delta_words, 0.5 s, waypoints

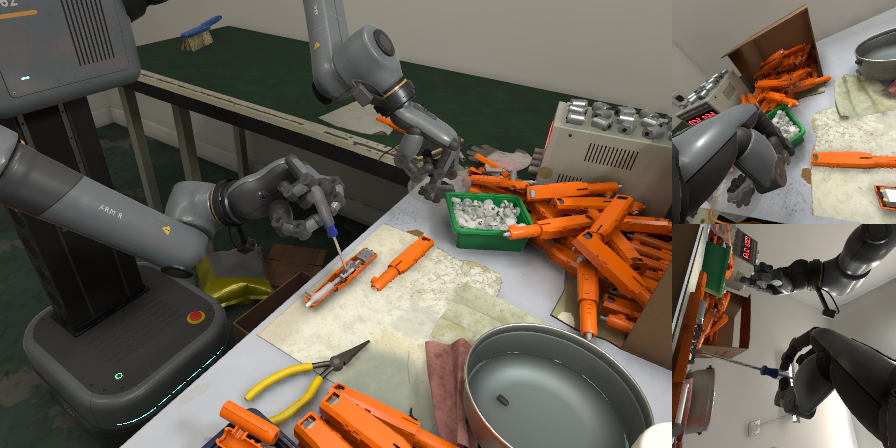R -3 315 468, 65 -2 -76, 60 -59 53, 1, tips 17 33 107, 25 56 108, 6 45 63, -14 43 57. L 152 362 612, 2 98 -19, -98 6 17, 0, tips 24 -44 81, 24 -48 124, 6 -44 75, -13 -40 67. Camera 1192, 1 57 82, 100 -2 0

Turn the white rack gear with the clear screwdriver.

R left 3 tipaway 0 close 1t501506498i499493496m500500500r500500500 L right 0 tipaway 0t500500499i500501500m500500500r500500499
